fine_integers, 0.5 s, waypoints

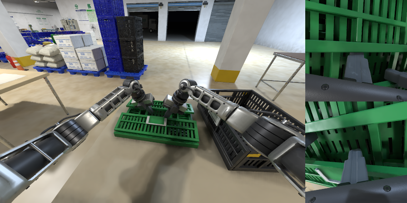R 552 13 49, -6 41 -91, -2 -91 -41, 0. L 594 100 45, 24 -39 -89, -10 -92 38, 0. Base. Head 9 36. Camera 127 14 455, 80 13 -58, 16 -99 0
55191,1324,4853,-27193,135,858,0,59414,10022,4541,27179,-713,3583,0,0,0,0,1616,6200

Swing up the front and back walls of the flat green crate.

51234,1322,11414,-27181,-318,-1132,0,63603,10125,10898,27001,-1099,6222,0,-3,-1,-1,1614,6198
